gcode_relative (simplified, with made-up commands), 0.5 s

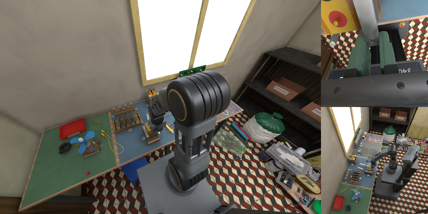R 337 7 154, 0 0 -100, 0 -100 0, 16. Base. Camera 11 134 763, 61 -27 -75, -41 -91 0

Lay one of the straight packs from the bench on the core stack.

G91 G1 X0.0 Y0.1 Z-28.3 A0.0 B0.0 C0.0 S10.5
